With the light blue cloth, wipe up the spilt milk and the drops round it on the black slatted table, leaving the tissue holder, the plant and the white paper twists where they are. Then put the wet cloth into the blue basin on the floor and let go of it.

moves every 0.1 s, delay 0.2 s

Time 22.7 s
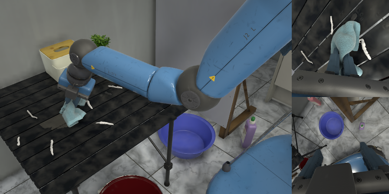C538 R599607452474593527596522520094e665588385 L435637417465592521591538485012e523582363

L501501509498509502500
L502500513497511502500
L503500514497512502500
L503500514497512502500
L502500514498511502500
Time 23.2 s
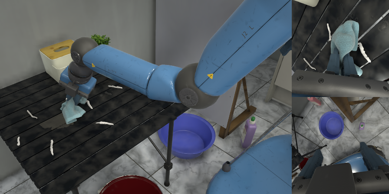C538 R599607452474593527596522520094e665588385 L436637422466591522587540470011e523581365

L502500512498510501500
L502500510498508501500
L502500506499505501500
hold
hold
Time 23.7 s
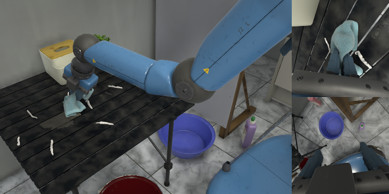C538 R599607452474593527596522520094e665588385 L437637428467591524580541456011e522580368

hold
L501501504498503501500
L501501507497507502500
L502501510497509502500
L502501511497510502500
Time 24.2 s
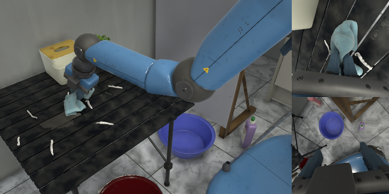C538 R599607452474593527596522520094e665588385 L437638429467591524577541451011e521579368

L503501511497510502500
L504501511497509502500
L505501511498508501500
L505501511498507501500
L505501510499506501500
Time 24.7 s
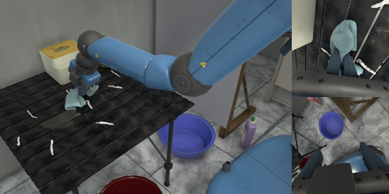C538 R599607452474593527596522520094e665588385 L439638435468591524567540438011e521578371

L505501508499506501500
L503501504
hold
hold
L497501498
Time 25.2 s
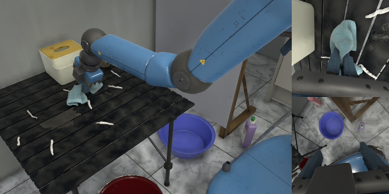C538 R599607452474593527596522520094e665588385 L441638439468591526561540432011e521577373

L495501496
L493500495499500500500
L492500494
L492501494499500501500
L492500494
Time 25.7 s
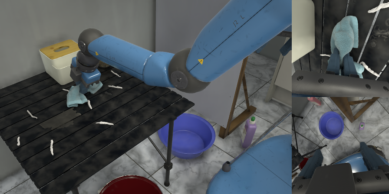C538 R599607452474593527596522520094e665588385 L438638437469592525561540432011e519576373

L491500494
L491500494
L493500495
L494500496499500501500
hold
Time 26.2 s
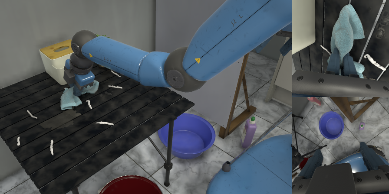C538 R599607452474593527596522520094e665588385 L434638434468591525561540432011e517576372

hold
hold
L504496500
L508491501500501500500
L510483501499503500500
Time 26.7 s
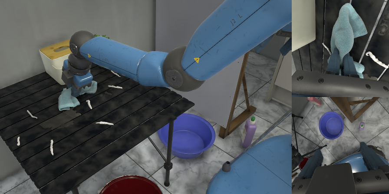C538 R599607452474593527596522520094e665588385 L434637433467591524561540432011e517576372

L509474501498506501500
L509464500497509502500
L509459499496514503500
L509469498493521505500
L509484496491528506500
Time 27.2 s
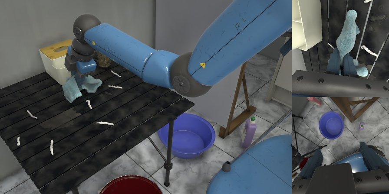C538 R599607452474593527596522520094e665588385 L439621433468591525550539423011e521578370

L510494495490531506500
L509497495490532507500
L509499496489533508500
L510501495489533507500
L510502496490533507500
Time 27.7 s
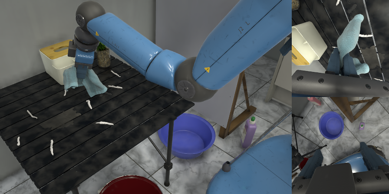C538 R599607452474593527596522520094e665588385 L444617431470592525495525403011e523580368

L509502496490532507500
L510505497490529506500
L510509499492525506500
L510518504495517504500
L511526508497509502500
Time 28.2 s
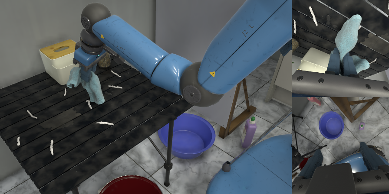C538 R599607452474593527596522520094e665588385 L450620429473593524442505419011e527582366

L511529509498505501500
L509528509499504501500
L507524508
L506518507
L507511506
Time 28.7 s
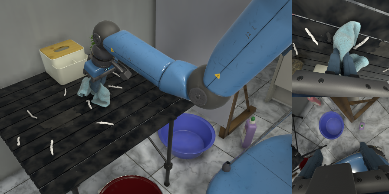C538 R599607452474593527596522520094e665588385 L455634434474593524434501425011e530583367

L509505505501498499500
L510503505502496498500
L510502504502496498500
L511502503502495498500
L511502503502494497500
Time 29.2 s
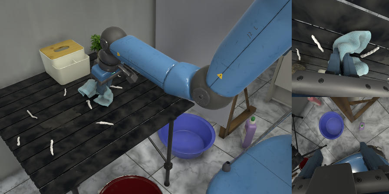C538 R599607452474593527596522520094e665588385 L458637436474593525437503423011e531584367

L511502503502494497500
L510502502502494497500
L506502500502495498500
hold
hold
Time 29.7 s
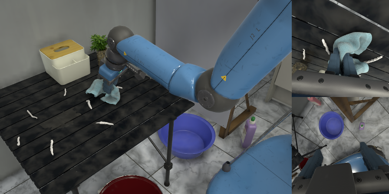C538 R599607452474593527596522520094e665588385 L464637438474593526446508416011e535585366

hold
hold
hold
hold
hold
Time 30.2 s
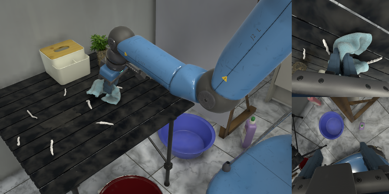C538 R599607452474593527596522520094e665588385 L464637438474593526446509416011e535585366

hold
hold
hold
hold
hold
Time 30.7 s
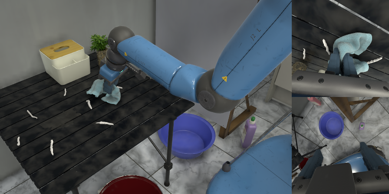C538 R599607452474593527596522520094e665588385 L464637438474593526446509416011e535585366

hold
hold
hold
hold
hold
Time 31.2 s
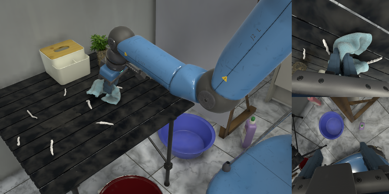C538 R599607452474593527596522520094e665588385 L464637438474593526446509416011e535585366

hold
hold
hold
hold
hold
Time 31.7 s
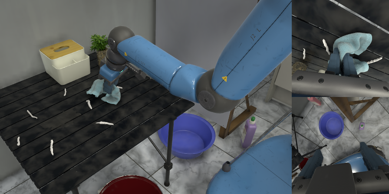C538 R599607452474593527596522520094e665588385 L464637438474593526446509416011e535585366

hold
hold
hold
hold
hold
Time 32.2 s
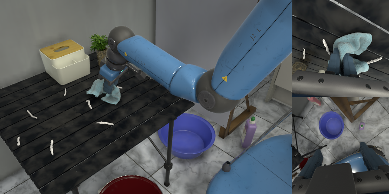C538 R599607452474593527596522520094e665588385 L464637438474593526446509416011e535585366

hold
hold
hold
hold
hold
